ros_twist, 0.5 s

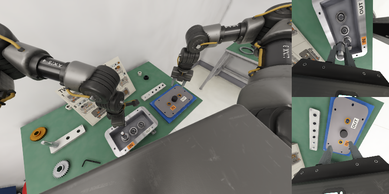R 431 -381 186, 0 0 -100, -68 -73 0, 52. L 333 13 178, 1 0 -100, -97 22 -1, 24. Base. Camera 117 -28 665, 53 -22 -82, -38 -92 0

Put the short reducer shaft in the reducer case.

right_twist: {linear: {x: 0.000, y: 0.000, z: 0.000}, angular: {x: 0.00, y: 0.00, z: 0.00}}
right_gripper: {position: 0.052}
left_twist: {linear: {x: -0.035, y: -0.057, z: 0.005}, angular: {x: 0.00, y: 0.00, z: 0.00}}
left_gripper: {position: 0.000}
cmd_vel: {linear: {x: 0.000, y: 0.000}, angular: {z: 0.000}}
